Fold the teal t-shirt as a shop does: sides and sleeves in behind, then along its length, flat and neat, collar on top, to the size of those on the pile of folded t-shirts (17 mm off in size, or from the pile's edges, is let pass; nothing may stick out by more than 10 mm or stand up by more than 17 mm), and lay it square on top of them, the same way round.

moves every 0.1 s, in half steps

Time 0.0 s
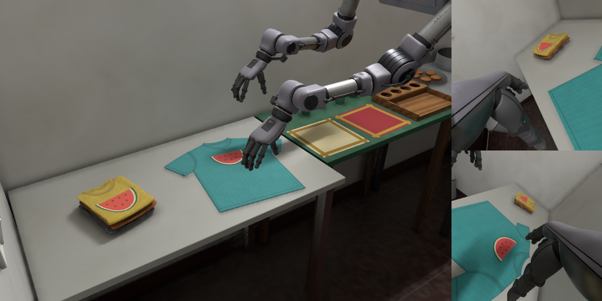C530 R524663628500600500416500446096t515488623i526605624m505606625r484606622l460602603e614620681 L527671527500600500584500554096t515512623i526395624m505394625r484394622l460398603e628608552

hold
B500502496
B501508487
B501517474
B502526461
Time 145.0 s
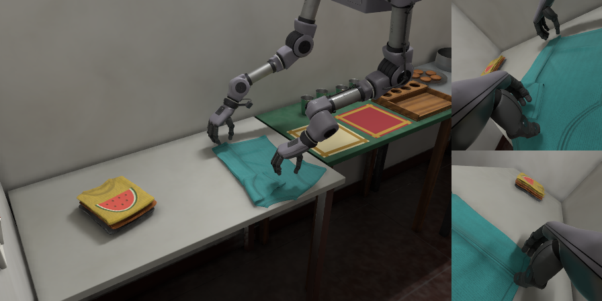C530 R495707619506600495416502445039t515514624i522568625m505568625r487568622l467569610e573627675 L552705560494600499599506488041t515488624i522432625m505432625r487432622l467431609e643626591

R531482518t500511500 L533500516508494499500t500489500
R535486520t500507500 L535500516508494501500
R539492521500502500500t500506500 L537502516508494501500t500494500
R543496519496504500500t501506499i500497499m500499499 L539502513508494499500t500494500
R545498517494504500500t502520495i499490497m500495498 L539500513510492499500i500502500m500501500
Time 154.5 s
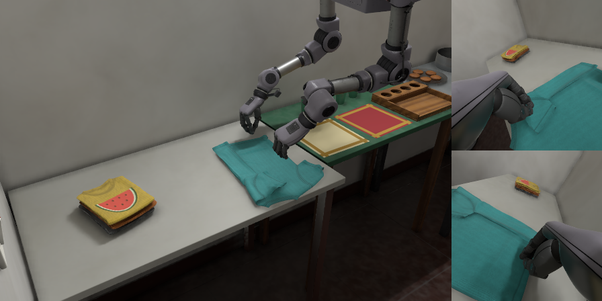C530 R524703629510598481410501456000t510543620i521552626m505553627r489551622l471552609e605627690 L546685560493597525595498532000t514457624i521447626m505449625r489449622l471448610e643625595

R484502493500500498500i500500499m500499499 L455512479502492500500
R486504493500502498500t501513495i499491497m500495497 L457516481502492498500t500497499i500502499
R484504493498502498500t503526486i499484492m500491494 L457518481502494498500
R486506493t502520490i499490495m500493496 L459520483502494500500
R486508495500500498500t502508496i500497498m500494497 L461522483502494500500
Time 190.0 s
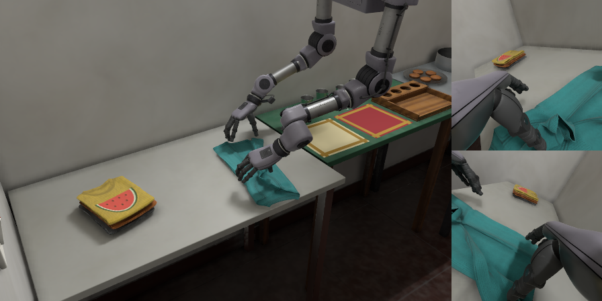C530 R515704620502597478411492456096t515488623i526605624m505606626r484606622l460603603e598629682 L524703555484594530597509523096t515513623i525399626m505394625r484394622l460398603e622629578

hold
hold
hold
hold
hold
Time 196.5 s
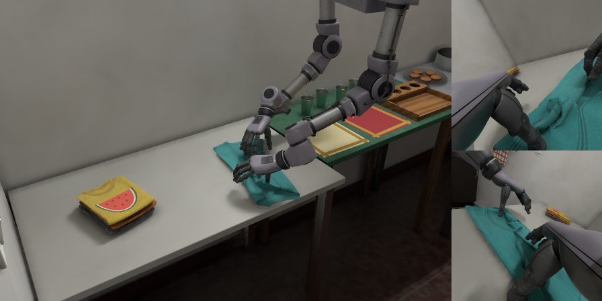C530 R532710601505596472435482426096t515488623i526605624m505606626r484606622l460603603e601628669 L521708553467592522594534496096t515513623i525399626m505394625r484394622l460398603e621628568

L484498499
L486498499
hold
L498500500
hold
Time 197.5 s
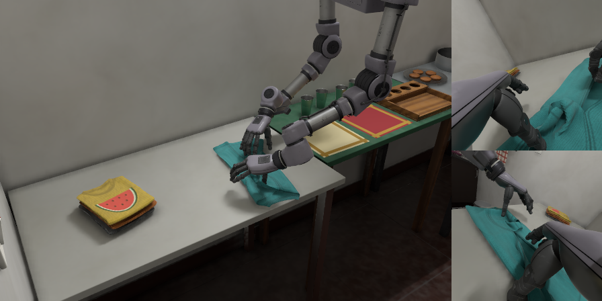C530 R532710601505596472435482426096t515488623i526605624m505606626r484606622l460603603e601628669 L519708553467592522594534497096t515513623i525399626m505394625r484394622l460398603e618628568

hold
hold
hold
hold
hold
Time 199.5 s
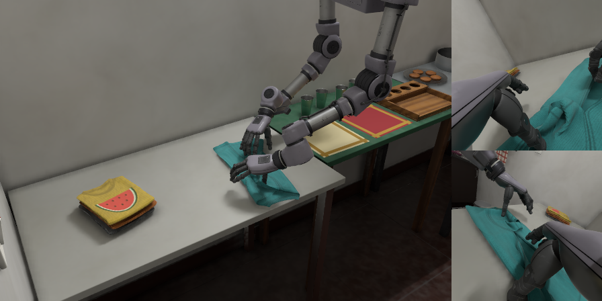C530 R532710601505596472435482426096t515488623i526605624m505606626r484606622l460603603e601628669 L519708553467592522594534497096t515513623i525399626m505394625r484394622l460398603e618628568

hold
hold
hold
hold
hold
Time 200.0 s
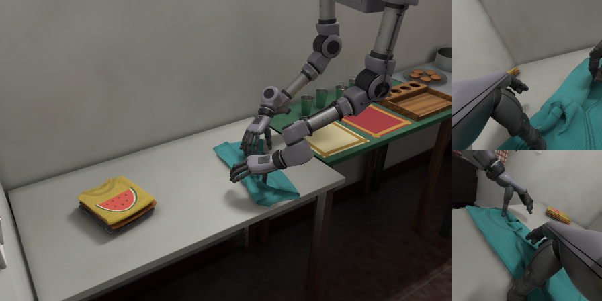C530 R532710601505596472435482426096t515488623i526605624m505606626r484606622l460603603e601628669 L519708553467592522594534497096t515513623i525399626m505394625r484394622l460398603e618628568

hold
hold
hold
hold
hold
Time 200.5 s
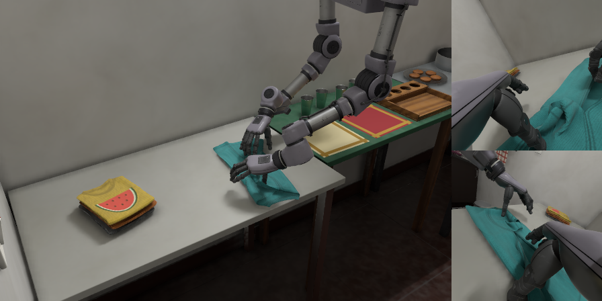C530 R532710601505596472435482426096t515488623i526605624m505606626r484606622l460603603e601628669 L519708553467592522594534497096t515513623i525399626m505394625r484394622l460398603e618628568

hold
hold
hold
hold
hold
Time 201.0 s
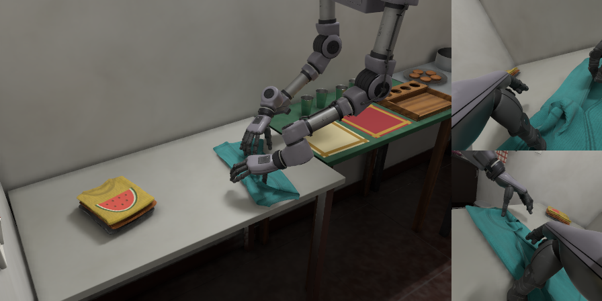C530 R532710601505596472435482426096t515488623i526605624m505606626r484606622l460603603e601628669 L519708553467592522594534497096t515513623i525399626m505394625r484394622l460398603e618628568

hold
hold
hold
hold
hold
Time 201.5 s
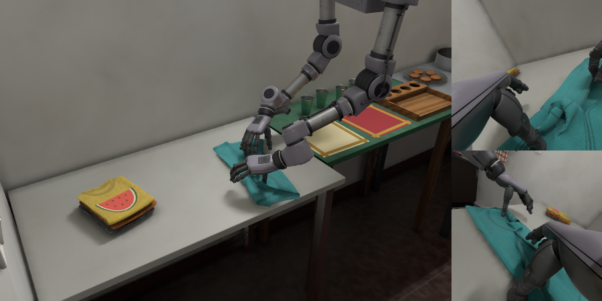C530 R532710601505596472435482426096t515488623i526605624m505606626r484606622l460603603e601628669 L519708553467592522594534497096t515513623i525399626m505394625r484394622l460398603e618628568

hold
hold
hold
hold
hold
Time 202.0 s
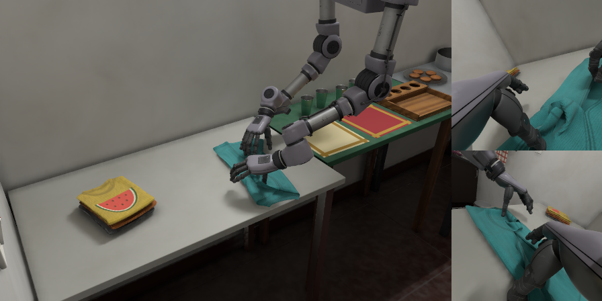C530 R532710601505596472435482426096t515488623i526605624m505606626r484606622l460603603e601628669 L519708553467592522594534497096t515513623i525399626m505394625r484394622l460398603e618628568

hold
hold
hold
hold
hold
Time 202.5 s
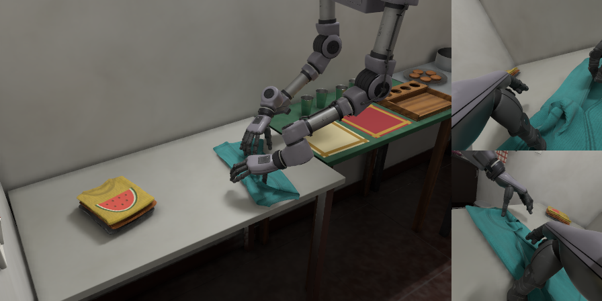C530 R532710601505596472435482426096t515488623i526605624m505606626r484606622l460603603e601628669 L519708553467592522594534497096t515513623i525399626m505394625r484394622l460398603e618628568

hold
hold
hold
hold
hold
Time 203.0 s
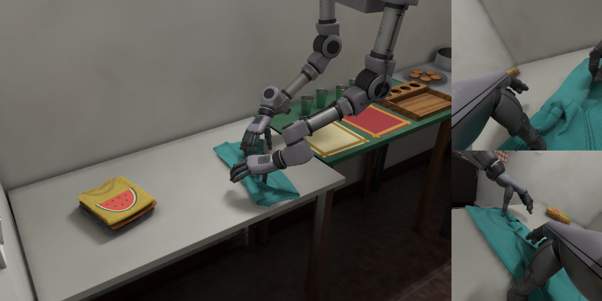C530 R532710601505596472435482426096t515488623i526605624m505606626r484606622l460603603e601628669 L519708553467592522594534497096t515513623i525399626m505394625r484394622l460398603e618628568

hold
hold
hold
hold
hold
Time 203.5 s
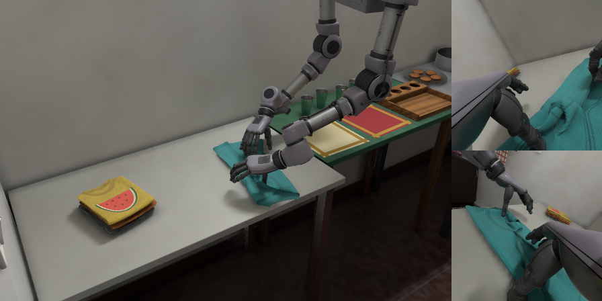C530 R532710601505596472435482426096t515488623i526605624m505606626r484606622l460603603e601628669 L519708553467592522594534497096t515513623i525399626m505394625r484394622l460398603e618628568

hold
hold
L494500502
L488500505
L482498505
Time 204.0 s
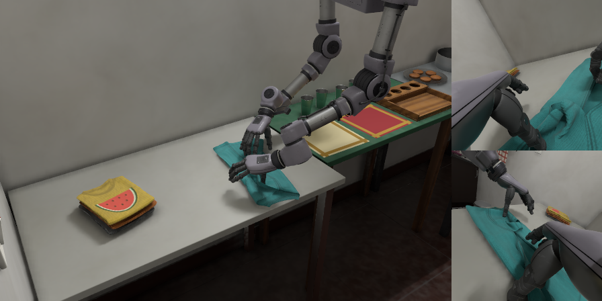C530 R532710601505596472435482426096t515488623i526605624m505606626r484606622l460603603e601628669 L517708553467592522594534496096t515513623i525399626m505394625r484394622l460398603e617628568

L482498505
L480498503
L480498501
L478498499
L476496500
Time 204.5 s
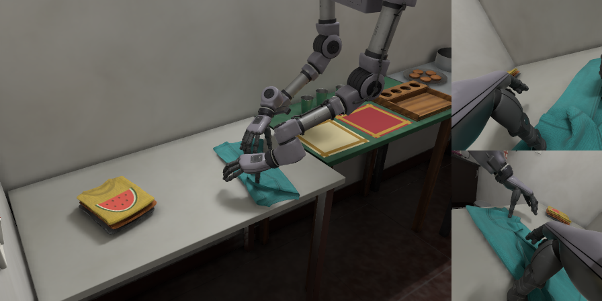C530 R532710601505596472435482426096t515488623i526605624m505606626r484606622l460603603e601628669 L512707554467592522594534497096t515513623i525399626m505394625r484394622l460398603e612627568

L476496500
L476496498
L478498493
L481498489
L483498489
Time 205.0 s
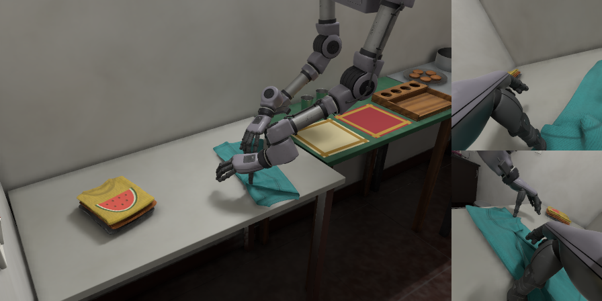C530 R532710601505596472435482426096t515488623i526605624m505606626r484606622l460603603e601628669 L506707552467592522594534497096t515513623i525399626m505394625r484394622l460398603e606626566

L485498491
L485498491
L487500491
hold
L498500498
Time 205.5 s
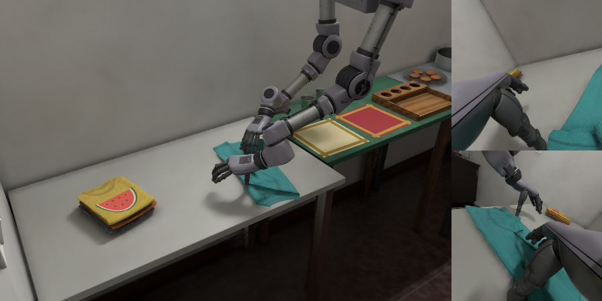C530 R532710601505596472435482426096t515488623i526605624m505606626r484606622l460603603e601628669 L503707550467592522594534497096t515513623i525399626m505394625r484394622l460398603e602624564

hold
hold
hold
hold
hold
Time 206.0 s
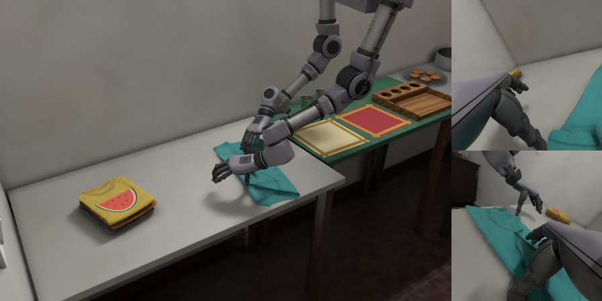C530 R532710601505596472435482426096t515488623i526605624m505606626r484606622l460603603e601628669 L503706550467592522594534497096t515513623i525399626m505394625r484394622l460398603e602624564

hold
hold
hold
hold
hold
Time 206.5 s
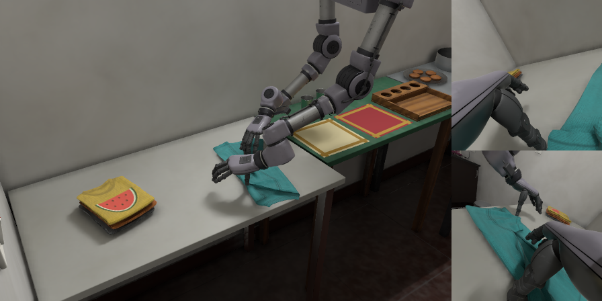C530 R532710601505596472435482426096t515488623i526605624m505606626r484606622l460603603e601628669 L503706550467592522594534497096t515513623i525399626m505394625r484394622l460398603e602624564

hold
hold
hold
hold
hold
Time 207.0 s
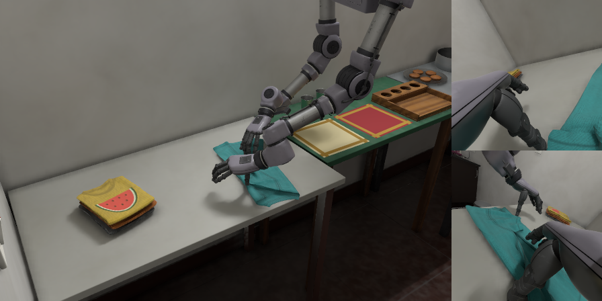C530 R532710601505596472435482426096t515488623i526605624m505606626r484606622l460603603e601628669 L503706550467592522594534497096t515513623i525399626m505394625r484394622l460398603e602624564

hold
hold
hold
hold
hold
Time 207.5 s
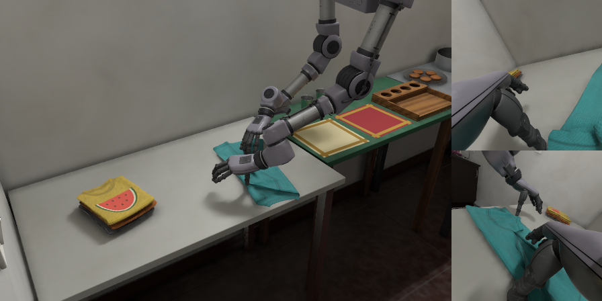C530 R532710601505596472435482426096t515488623i526605624m505606626r484606622l460603603e601628669 L503706550467592522594534497096t515513623i525399626m505394625r484394622l460398603e602624564

hold
hold
hold
hold
hold
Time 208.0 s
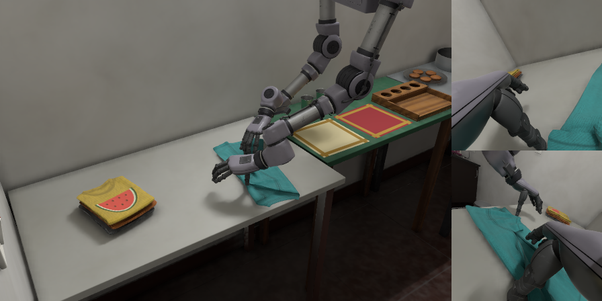C530 R532710601505596472435482426096t515488623i526605624m505606626r484606622l460603603e601628669 L503706550467592522594534497096t515513623i525399626m505394625r484394622l460398603e602624564

hold
hold
hold
hold
hold
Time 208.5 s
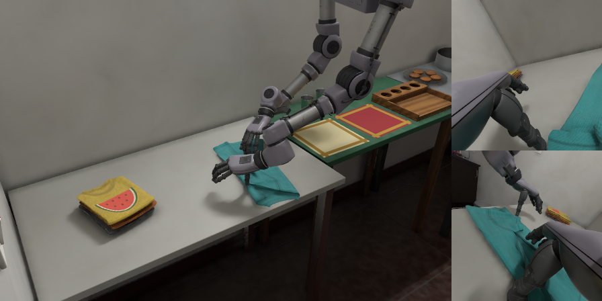C530 R532710601505596472435482426096t515488623i526605624m505606626r484606622l460603603e601628669 L503706550467592522594534497096t515513623i525399626m505394625r484394622l460398603e602624564

hold
hold
hold
hold
hold
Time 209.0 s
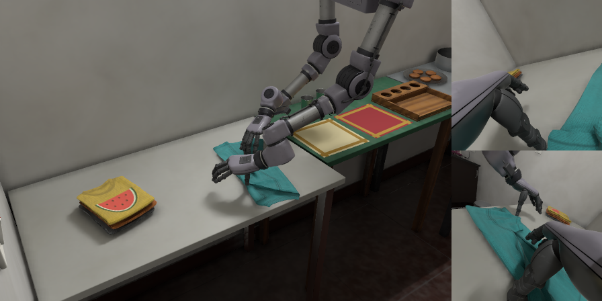C530 R532710601505596472435482426096t515488623i526605624m505606626r484606622l460603603e601628669 L503706550467592522594534497096t515513623i525399626m505394625r484394622l460398603e602624564

hold
hold
hold
hold
hold
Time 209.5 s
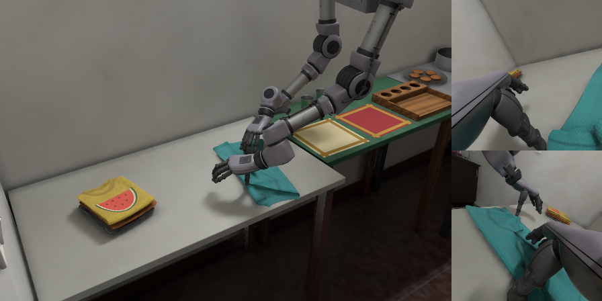C530 R532710601505596472435482426096t515488623i526605624m505606626r484606622l460603603e601628669 L503706550467592522594534497096t515513623i525399626m505394625r484394622l460398603e602624564

hold
hold
hold
hold
hold
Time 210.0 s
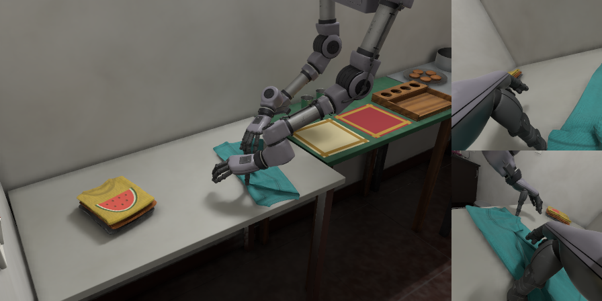C530 R532710601505596472435482426096t515488623i526605624m505606626r484606622l460603603e601628669 L503706550467592522594534497096t515513623i525399626m505394625r484394622l460398603e602624564

hold
hold
hold
hold
hold
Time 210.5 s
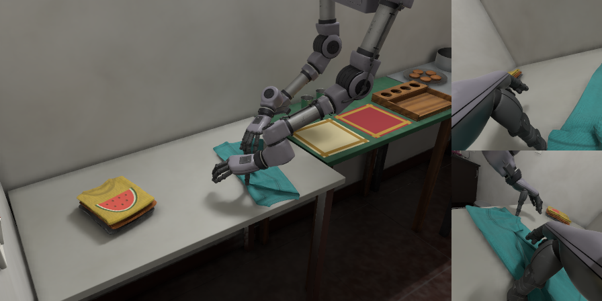C530 R532710601505596472435482426096t515488623i526605624m505606626r484606622l460603603e601628669 L503706550467592522594534497096t515513623i525399626m505394625r484394622l460398603e602624564

hold
hold
hold
hold
hold
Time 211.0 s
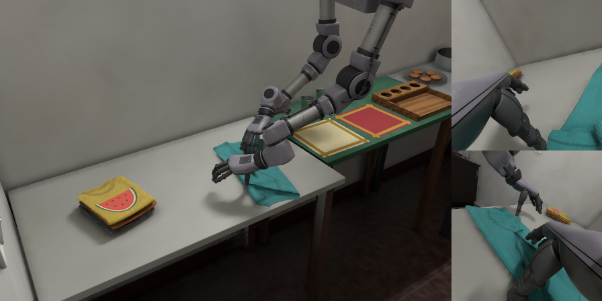C530 R532710601505596472435482426096t515488623i526605624m505606626r484606622l460603603e601628669 L503706550467592522594534497096t515513623i525399626m505394625r484394622l460398603e602624564

hold
hold
hold
hold
hold
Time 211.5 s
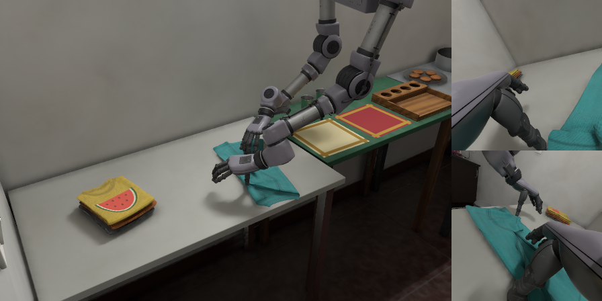C530 R532710601505596472435482426096t515488623i526605624m505606626r484606622l460603603e601628669 L503706550467592522594534497096t515513623i525399626m505394625r484394622l460398603e602624564

hold
hold
hold
hold
hold
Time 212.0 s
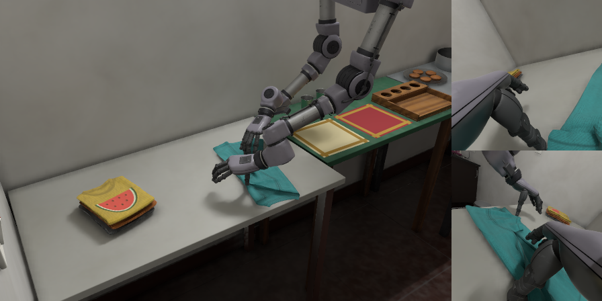C530 R532710601505596472435482426096t515488623i526605624m505606626r484606622l460603603e601628669 L503706550467592522594534497096t515513623i525399626m505394625r484394622l460398603e602624564

hold
hold
hold
L502494504
L507490508
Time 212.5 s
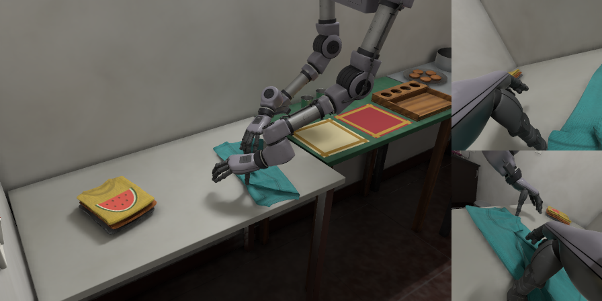C530 R532710601505596472435482426096t515488623i526605624m505606626r484606622l460603603e601628669 L503706551467592522594534496096t515513623i525399626m505394625r484394622l460398603e602625564

L511490511
L513494513
L513496515
L517502517
L515506513
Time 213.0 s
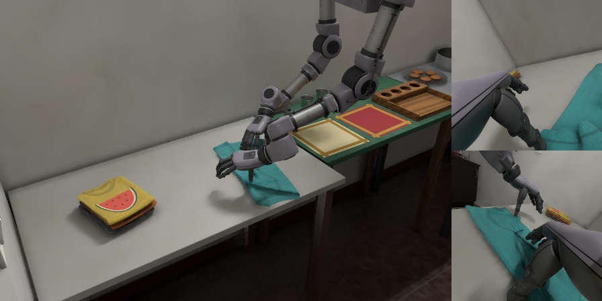C530 R532710601505596472435482426096t515488623i526605624m505606626r484606622l460603603e601628669 L507705555467592522594534497096t515513623i525399626m505394625r484394622l460398603e608626568

L511508509
L504512504
L502518504
R496500496 L500520500
R489500493 L500518500
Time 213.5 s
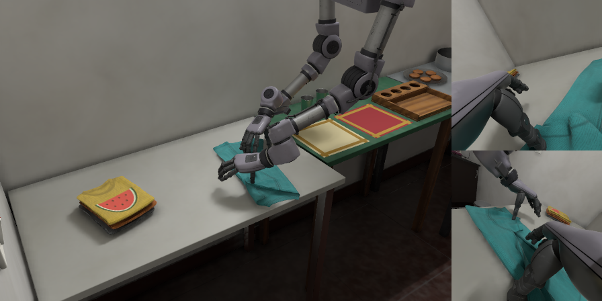C530 R531710601505596472435482426096t515488623i526605624m505606626r484606622l460603603e600628669 L508709556467592522594534496096t515513623i525399626m505394625r484394622l460398603e607626568

R483500491 L500512498
R482500493
R480500493
R478500493
R478500495
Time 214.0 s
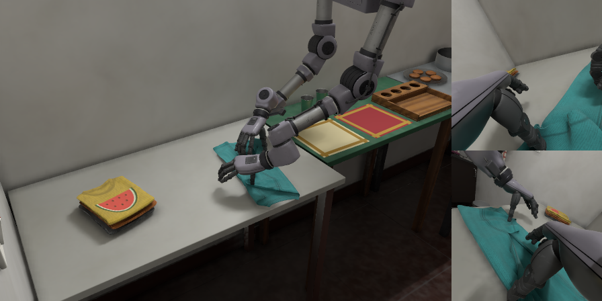C530 R526710599505596472435482426096t515488623i526605624m505606626r484606622l460603603e595628668 L508710555467592522594534497096t515512623i525399626m505394625r484394622l460398603e606626567

R478498497
R478500497
R474500498
R472500500
R472500504
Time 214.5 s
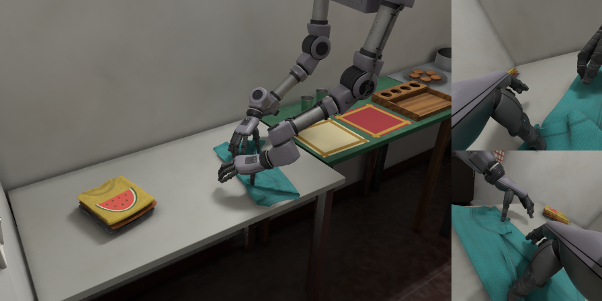C530 R520710599505596472435482426096t515488623i526605624m505606626r484606622l460603603e589628667 L508710555467592522594534497096t515512623i525399626m505394625r484394622l460398603e606626567

R474502506
R474500508
R479500509
R481500513
R483502513
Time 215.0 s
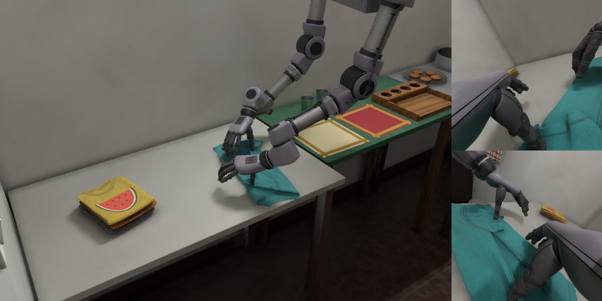C530 R514710601505596472435482426096t516488623i526605624m505606626r484606622l460603603e584628668 L508710555467592522594534497096t515512623i525399626m505394625r484394622l460398603e606626567

R483502515
R487500515
R487500515 Lt500499500
R489500513
R491500513
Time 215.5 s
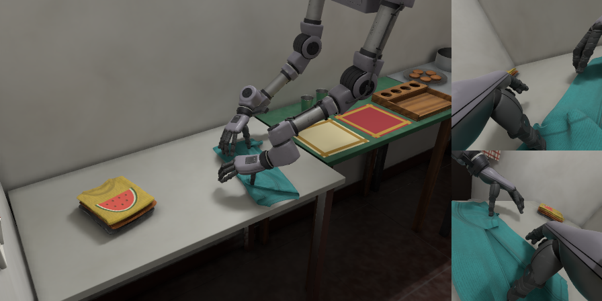C530 R510711605505596472435481426096t515488623i526605624m505606626r484606622l460603603e581628670 L508710555467592522594534497096t515512623i525399626m505394625r484394622l460398603e606626567

R495502508
hold
Lt500501500
hold
hold
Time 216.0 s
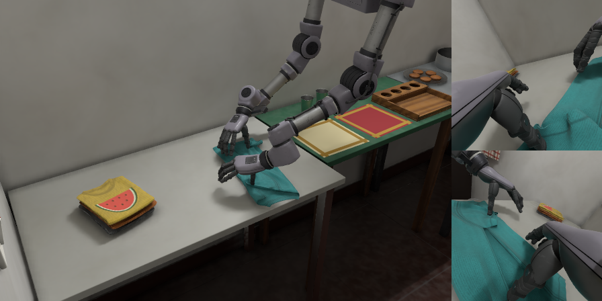C530 R510711605505596472435482426096t515488623i526605624m505606626r484606622l460603603e580628670 L508710555467592522594534497096t515512623i525399626m505394625r484394622l460398603e606626567

hold
hold
hold
hold
hold
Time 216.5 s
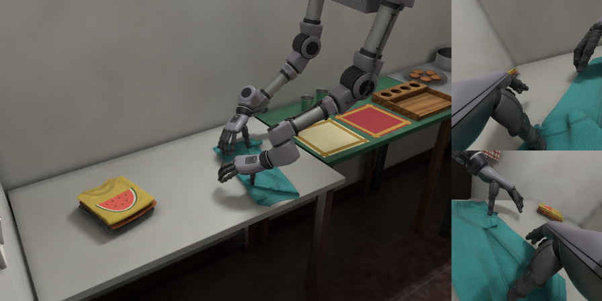C530 R510711605505596472435482426096t515488623i526605624m505606626r484606622l460603603e580628670 L508710555467592522594534497096t515512623i525399626m505394625r484394622l460398603e606626567

hold
hold
hold
hold
hold
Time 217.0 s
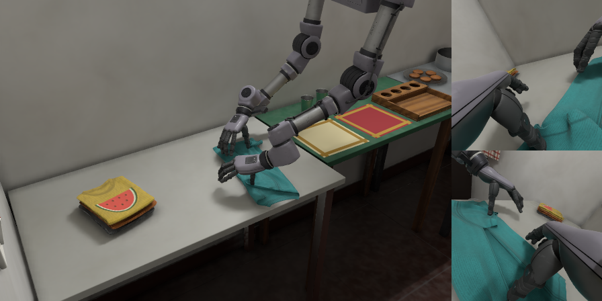C530 R510711605505596472435482426096t515488623i526605624m505606626r484606622l460603603e580628670 L508710555467592522594534497096t515512623i525399626m505394625r484394622l460398603e606626567

hold
hold
hold
hold
hold
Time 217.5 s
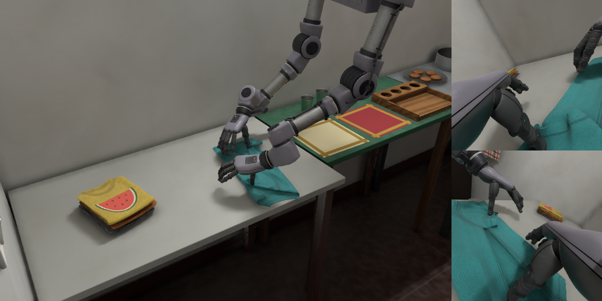C530 R510711605505596472435482426096t515488623i526605624m505606626r484606622l460603603e580628670 L508710555467592522594534497096t515512623i525399626m505394625r484394622l460398603e606626567

hold
hold
hold
hold
hold
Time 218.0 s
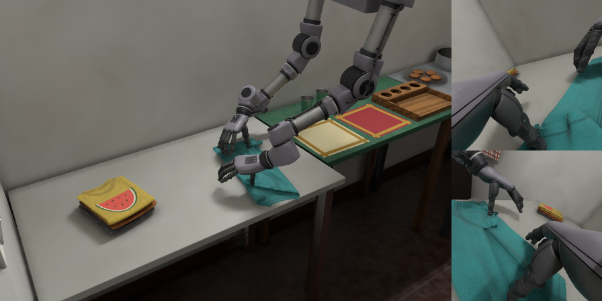C530 R510711605505596472435482426096t515488623i526605624m505606626r484606622l460603603e580628670 L508710555467592522594534497096t515512623i525399626m505394625r484394622l460398603e606626567

hold
hold
Lt499500500
hold
hold
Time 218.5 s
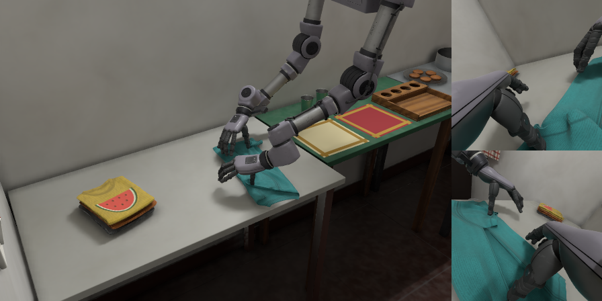C530 R510711605505596472435482426096t515488623i526605624m505606626r484606622l460603603e580628670 L508710555467592522594534497096t515512623i525399626m505394625r484394622l460398603e606626567

hold
hold
hold
hold
Lt500500499
